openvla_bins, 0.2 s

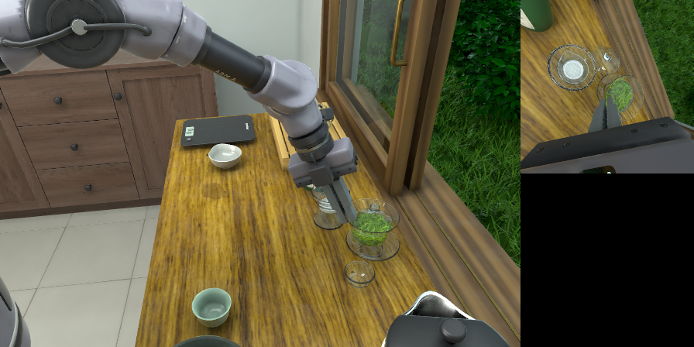R 162 76 748, 45 79 41, 86 -27 -42, 4. Camera 574, -5 -83 -55

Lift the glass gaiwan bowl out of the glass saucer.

111 120 121 130 148 141 0
